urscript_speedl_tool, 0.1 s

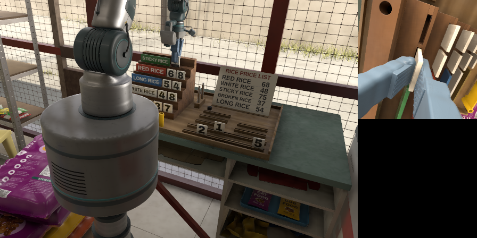R 0 366 1340, -1 100 0, -39 0 -92, 5. Base. Camera 594, 2 45 89, 100 -5 0

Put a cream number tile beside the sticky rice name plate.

speedl(in_tool([0.000, 0.000, 0.024, 0.00, 0.00, 0.00]), a=5)
rq_move(255)
set_base([0.000, 0.000, 0.00])
